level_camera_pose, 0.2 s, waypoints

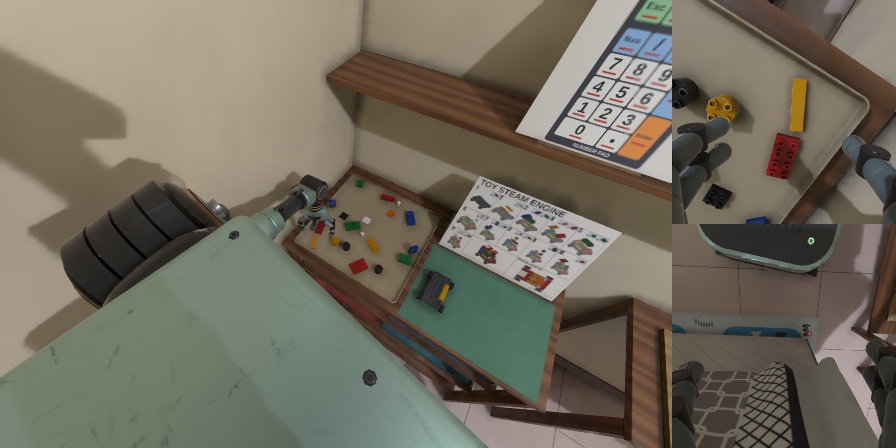R 275 998 -263, 0 100 0, 48 0 87, 126, tips 0 -75 146, 12 74 147, -12 74 147. L -72 815 526, 0 100 0, -99 0 12, 91, tips 0 57 146, 12 -52 147, -12 -51 147. Base. Head 44 56. Camera 1695, 0 83 56, 100 0 0
R569749184500600500548500587126t500500500i500500500m500500500 L482704381500600500401500512091t500500500i500500500m500500500 B500500500 E500500

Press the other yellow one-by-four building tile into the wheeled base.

L482704382500600500401500512073t500492499i500512494m500512493 E499500
